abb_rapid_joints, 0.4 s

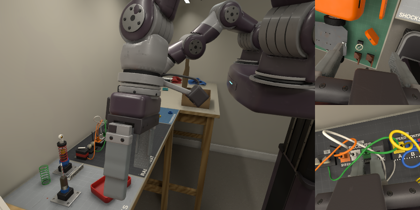R joints -26 66 55 17 -57 18 78, 610 22 906, 57 0 -82, 0 -100 0, 15. L joints 37 22 26 113 -54 16 15, 319 445 1085, 0 27 -96, 0 -96 -27, 94. Torso joints 894. Base. Camera 223 664 1281, 24 -91 -33, -96 -27 4
T_ROB_R: MoveAbsJ [-26.5,66.3,55.0,16.9,-57.3,17.6,78.3], vmax, fine, tool0;
T_ROB_R: g_MoveTo 15.1;
T_ROB_L: MoveAbsJ [36.9,21.6,26.2,112.9,-53.9,15.9,15.0], vmax, fine, tool0;
T_ROB_L: g_MoveTo 94.0;
Set_torso [893.6];
Set_base [0.0,0.0,0.0];

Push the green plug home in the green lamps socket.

T_ROB_R: MoveAbsJ [-28.6,46.2,73.8,19.0,-60.2,18.4,83.1], vmax, fine, tool0;
T_ROB_L: MoveAbsJ [36.9,21.6,26.3,112.9,-54.0,15.9,15.1], vmax, fine, tool0;
Set_base [0.1,0.0,0.0];
